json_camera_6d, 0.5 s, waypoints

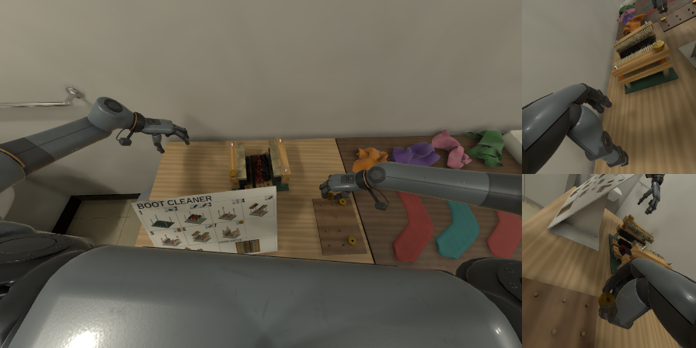R 271 85 688, 0 50 86, -95 -26 16, 19, tips 16 28 123, 25 65 124, 6 62 124, -13 40 59. L -346 -115 702, 0 50 87, -85 45 -26, 82, tips 17 2 124, 28 -96 125, 6 -96 125, -13 -41 66. Base. Head 4 60. Camera 742, 0 -50 -87
{"right": {"position": [0.271, 0.085, 0.688], "rotation": [-0.307, 0.823, -0.478, -0.952, -0.264, 0.156], "gripper": 0.019, "thumb": [0.016, 0.028, 0.123], "index": [0.025, 0.065, 0.124], "middle": [0.006, 0.062, 0.124], "ring": [-0.013, 0.040, 0.059]}, "left": {"position": [-0.346, -0.115, 0.702], "rotation": [0.521, 0.738, -0.429, -0.854, 0.453, -0.258], "gripper": 0.082, "thumb": [0.017, 0.002, 0.124], "index": [0.028, -0.096, 0.125], "middle": [0.006, -0.096, 0.125], "ring": [-0.013, -0.041, 0.066]}, "base": [0.000, 0.000, 0.000], "head": [0.070, 1.048]}

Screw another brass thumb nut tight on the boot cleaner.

{"right": {"position": [0.177, 0.011, 0.665], "rotation": [-0.312, 0.824, -0.474, -0.950, -0.270, 0.156], "gripper": 0.004, "thumb": [0.021, 0.061, 0.109], "index": [0.023, 0.047, 0.118], "middle": [0.006, 0.046, 0.117], "ring": [-0.013, 0.042, 0.057]}, "left": {"position": [-0.346, -0.115, 0.701], "rotation": [0.521, 0.738, -0.429, -0.854, 0.453, -0.257], "gripper": 0.083, "thumb": [0.017, 0.003, 0.124], "index": [0.028, -0.096, 0.125], "middle": [0.006, -0.096, 0.125], "ring": [-0.013, -0.041, 0.066]}, "base": [0.000, 0.000, 0.000], "head": [0.070, 1.048]}
